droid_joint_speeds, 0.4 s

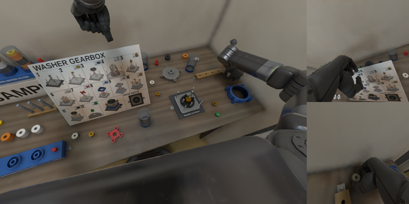R joints 62 62 -78 75 42 -89 147, 468 -595 19, 30 -17 -94, -52 -85 -1, 12, tips 15 28 125, 15 66 126, 7 44 67, -9 41 60, -21 41 54. L joints 122 22 -95 103 83 -98 103, 458 57 343, 0 -1 -100, -91 -42 0, 6, tips 17 -32 106, 18 -62 108, 6 -44 75, -10 -40 66, -22 -39 59. Torso joints 313. Base. Head -12 59. Camera 71 -17 567, 48 -11 -87, -21 -98 0

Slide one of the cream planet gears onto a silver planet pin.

[0.10, 0.09, 0.05, 0.19, -0.01, -0.14, -0.11, 1.00, 0.000, 0.000, 0.000, 0.000, 0.000, 0.000, 0.000, 0.000, 0.000, -0.002, 0.002, -0.002, 0.000, 0.000, 0.000, 0.00, 0.00, 0.00, 0.00, 0.00, 0.00, 0.00, 0.94, 0.000, 0.000, 0.000, 0.000, 0.000, 0.000, 0.000, 0.000, 0.000, 0.000, 0.000, 0.000, 0.000, 0.000, 0.000, 0.000, 0.000, 0.000, 0.000, 0.00, 0.00]
